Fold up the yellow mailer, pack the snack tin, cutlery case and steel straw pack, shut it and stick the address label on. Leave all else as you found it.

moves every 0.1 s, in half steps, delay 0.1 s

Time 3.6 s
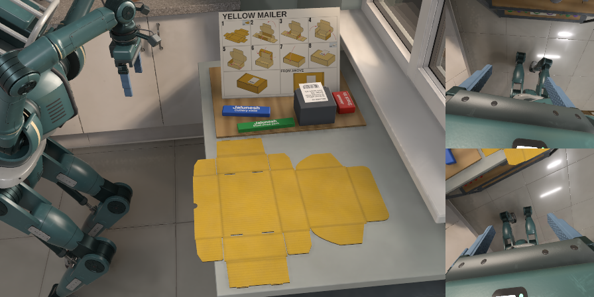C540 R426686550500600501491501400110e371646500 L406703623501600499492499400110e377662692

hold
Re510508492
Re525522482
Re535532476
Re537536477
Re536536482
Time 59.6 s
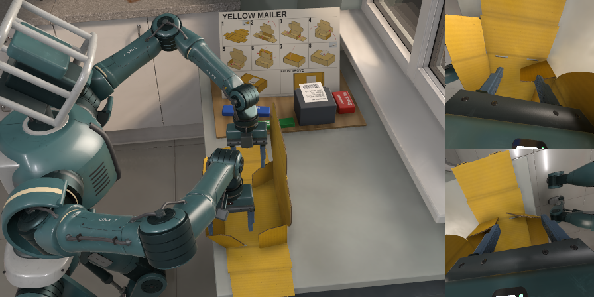C540 R490737458500600500400500493086e467663390 L505742521505599484600494496067e450664579

hold
R516514500e503500506
R528524500500500500497
R528518503
R526508506500500500494
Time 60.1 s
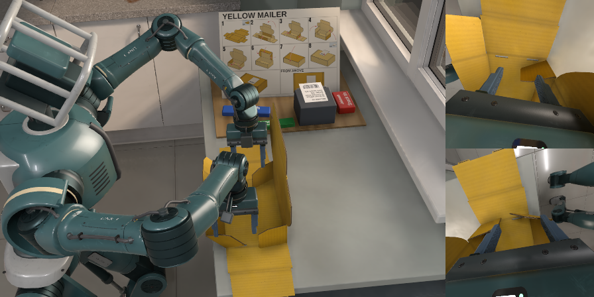C540 R493739458500600500400500493083e468663391 L505742521505599484600494496067e451664578

R531510511505500499500
R536514514510502499493
R537520515513502501500
R536524517514500499500
R537528512514500499500
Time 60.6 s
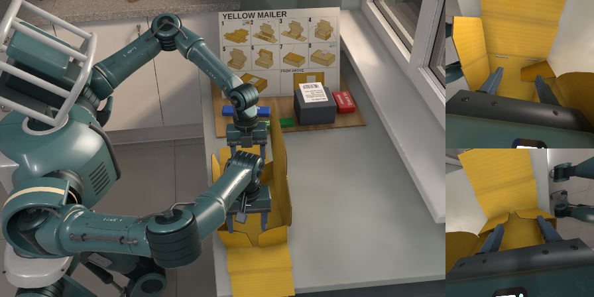C540 R501739461499600507400499494070e469666392 L505742521505599484600494496067e451664578

R533530508512500500500
R521532503507500500500
R510532503503500499497
R503530511
R503528523
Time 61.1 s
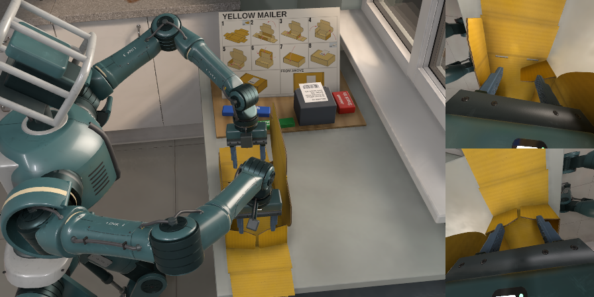C540 R506742463499599514400500493068e470671392 L505742521505599484600494496068e451664578

R502528532
R502528540
R502530540
hold
hold
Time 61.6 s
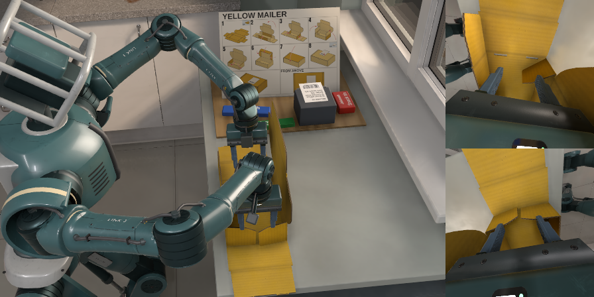C540 R507742466500599511400500495067e472670396 L505742522506599485600494497068e451664578

hold
R500530512 L496524500
R502530504 L499514502
R502530501 L498488503500502512500
L491462507498500511460
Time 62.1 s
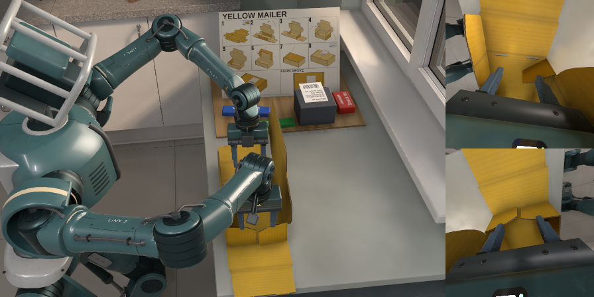C540 R507742466500599513400500494067e472671395 L505741522503599485600496497067e451664578

L475456511494496506460
L456470520492492502460
L442486528490492501500e444490555
L439496529489492503500e440498558
L437500528487492502500e440508555
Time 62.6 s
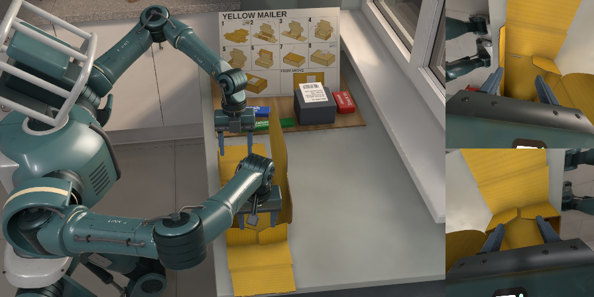C540 R507742466500599514400500494067e471671395 L492733527502598478600499502060e439661590

L437504528490490501460e434514556
L440508527490492501460e434532556
L445516526492494502460e440542550
L463538520495496501467
R502530501 L484560511
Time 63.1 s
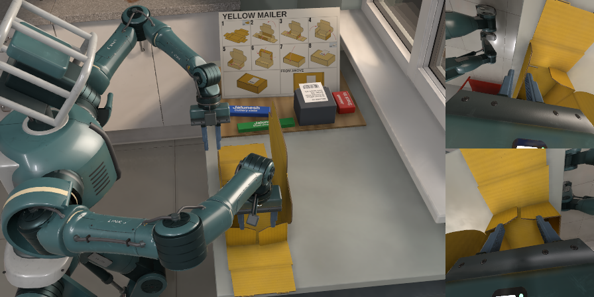C540 R507742466500599514400500494067e471671395 L478735534503595470600499509020e425667601

L500566504
L508560502e514530499
L530536504e523524493
L553514508
L558504504
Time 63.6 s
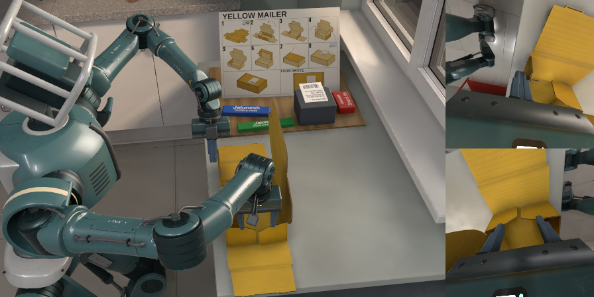C540 R507742466500599514400500494067e471671395 L480748535503595470600500509000e426674602

L552504498
L547502488
L544502480
L540502472
L534502467
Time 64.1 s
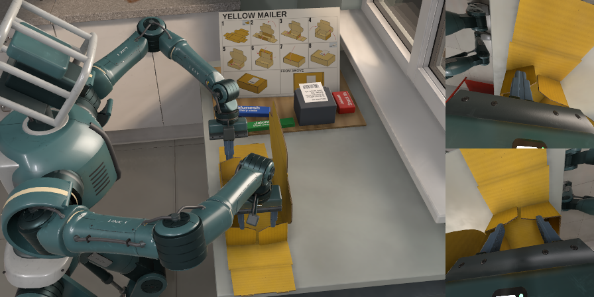C540 R507742466500599514400501494067e471671395 L492748533503595470600500509000e435674597

L526502460
L517504459
L510504471500500500500
hold
hold
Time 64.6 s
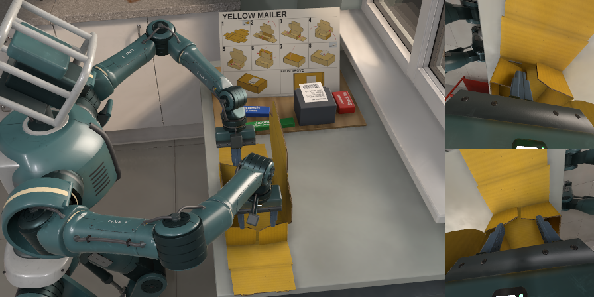C540 R507742466500599514400501494067e471671395 L496748524503596471600500509000e443674590

hold
L503502499
hold
L501500498
hold
hold
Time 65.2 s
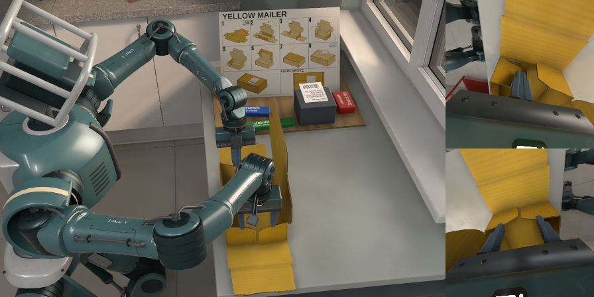C540 R507742466500599514400501494067e471671395 L496748524503595470600500509000e443674590

hold
L501502482e509490489
L498502464
L492502455500502500500
L484502460
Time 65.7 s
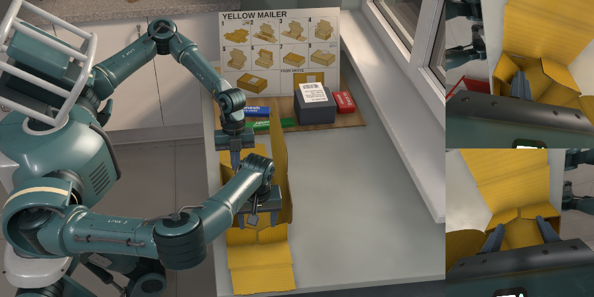C540 R507742466500599514400501494067e471671395 L495747519503595470600500509000e445672588

L480502467
L479502476
L487504487
L501502498
L518492513
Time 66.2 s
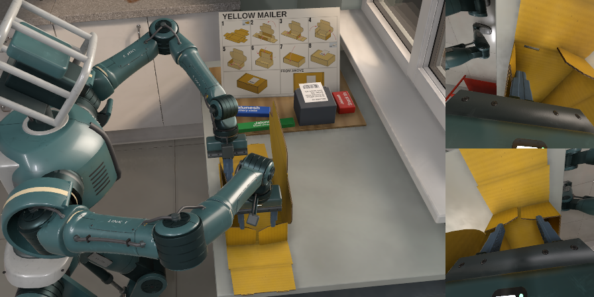C540 R507742466500599514400501494067e471671395 L490747513503595470600499508000e447671586

L529480526
L530466539
L526458546502500501540
L517458542506500501500
L510466534511500502540
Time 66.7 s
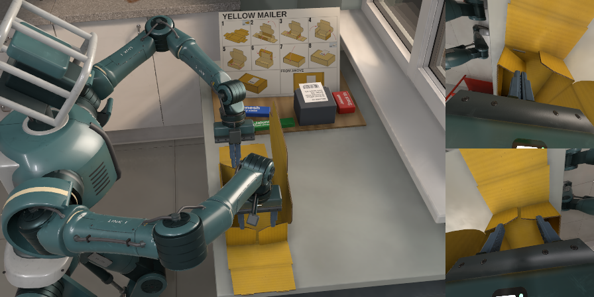C540 R507742466500599514400501494067e471671395 L496739522503596471600500509006e444670589

L517482522513500501540
L530498513515500502540
L534506509515500502540e527486467
L533508508514500504533
L522508506
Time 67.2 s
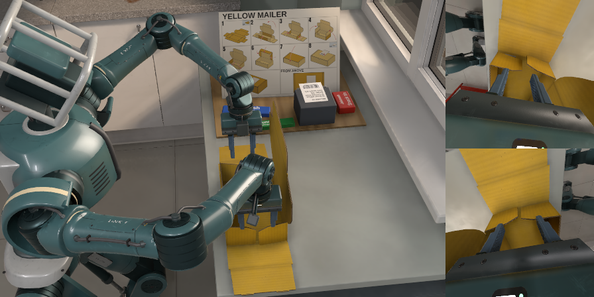C540 R507742466500599514400501494067e471671395 L501736526502599483600500508051e446666585

L511512502503500499500
hold
hold
hold
L503512495499486502500
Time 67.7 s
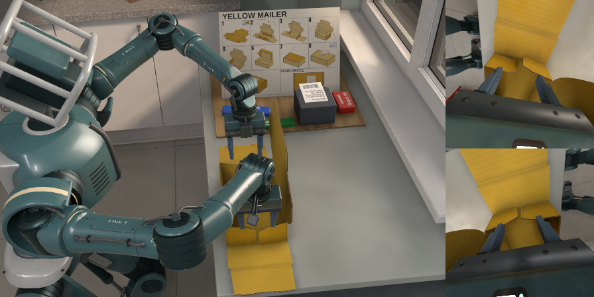C540 R507742466500599514400501494067e471671395 L503737527502599486600499508070e448666583

L504522493499474502500
L503530495502480501500
L502528497
L503520490500506500500
L504514481499512502497
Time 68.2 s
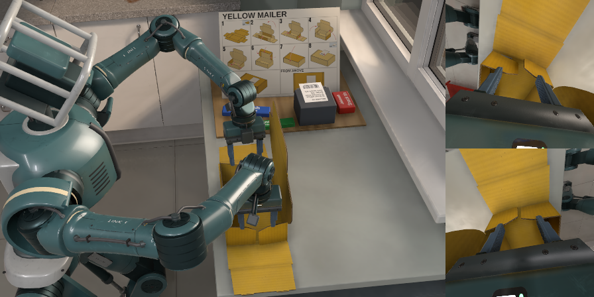C540 R507742466500599514400501494067e471671395 L503741525504599486598499520070e448667582

L504516474499516502500
L504520474500516500500
L503526483500512500500
L502530492
L503530495
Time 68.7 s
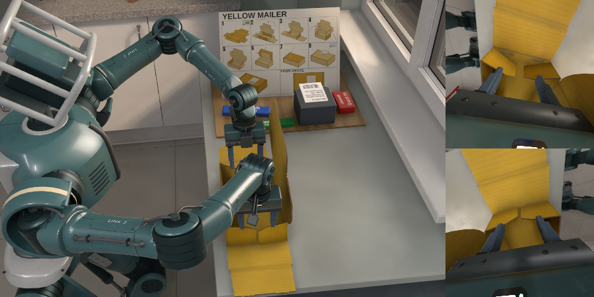C540 R507742466500599514400501494066e472671395 L503741521502599486600499509069e451667580

hold
hold
R502518501
R502504501
R500482500e495484497
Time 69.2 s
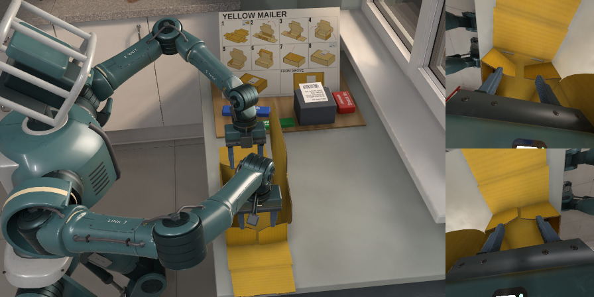C540 R507742466499599514400500494066e472671395 L503741521501599486600500509069e451668580

R498462496504500500460e489476487
R487460483509500501460
R476474470511500502460
R469488463512498503460
R468496460513498501460
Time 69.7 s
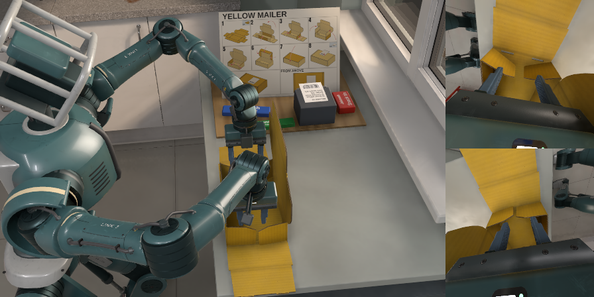C540 R503734462499598520400500494040e468667388 L503741521501599486600500509069e451667580

R468500460513498501464
R470500464512500503500
R481502477508500502500
R493502489
hold
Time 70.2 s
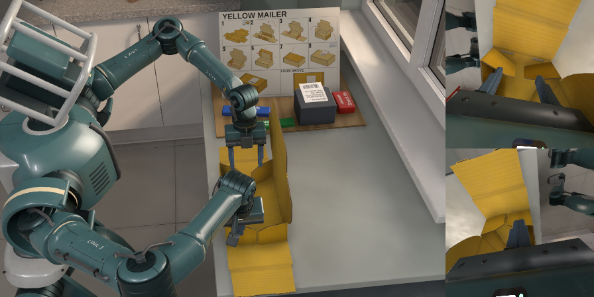C540 R495733453499596529400501493000e459670373 L503741521501599486600500509069e451667580

hold
hold
R513504462501490498500
R522506424501476494500
R523510418502452485500
R521516433503432479500e469520466
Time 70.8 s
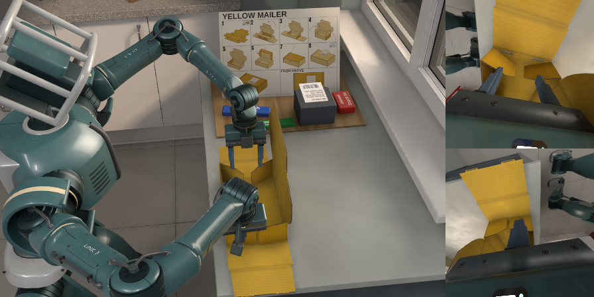C540 R497733443499595530402505481000e453674366 L503741521501599486600500509069e451667580

R521526445503422476500e478520475
R523532449503420476500e483524481
R525538454503420476500e489524487
R525544457503420476500
R525548461504422474500
